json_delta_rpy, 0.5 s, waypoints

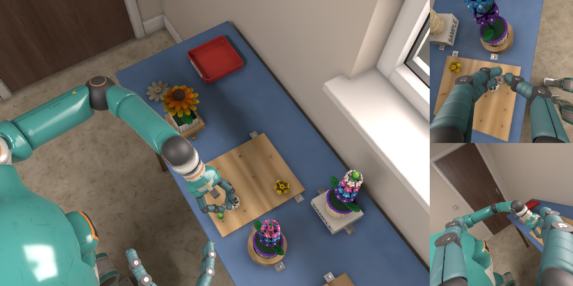R 311 -222 1218, 35 93 -7, 83 -35 -43, 126, tips 0 -75 146, 12 74 147, -12 74 147. L 497 -98 902, 22 -48 -85, -98 -7 -21, 6, tips 0 13 144, 12 -7 144, -12 -14 147. Base. Camera 304 -453 2014, 22 42 -88, 83 -55 -5

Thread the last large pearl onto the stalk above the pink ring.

{"left": {"position": {"x": 26.5, "y": -74.9, "z": 87.7}, "rotation": {"roll": -0.2, "pitch": -0.2, "yaw": 10.5}, "grip": 0.00, "thumb": {"thumb_x": 0.0, "thumb_y": -5.2, "thumb_z": -2.0}, "index": {"index_x": 0.0, "index_y": -0.4, "index_z": 0.3}, "middle": {"middle_x": 0.0, "middle_y": 9.7, "middle_z": -3.4}}, "base": {"forward": 0.2, "left": 0.2, "turn_left": 0.0}}
